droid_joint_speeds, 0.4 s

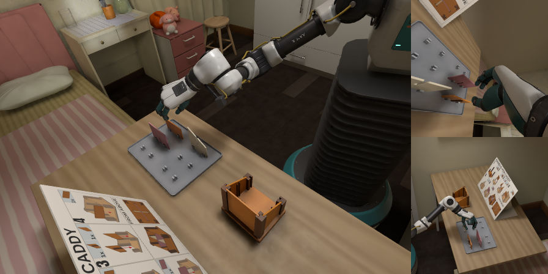R joints 26 52 97 6 -86 22, 483 -625 133, -15 -48 -86, 84 -53 15, 27, tips 15 26 124, 24 68 126, 6 67 125, -10 40 66, -22 39 59. Torso joints 221. Base. Camera 932 -211 601, -59 -39 -71, -45 89 -11

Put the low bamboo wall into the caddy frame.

[-0.39, 0.32, -0.13, 0.30, 0.43, -0.34, 0.72, 0.000, 0.000, 0.000, 0.000, 0.000, 0.000, 0.000, 0.000, 0.000, 0.000, 0.000, 0.000, 0.000, 0.000, 0.000, 0.000, 0.000, 0.000, 0.000]
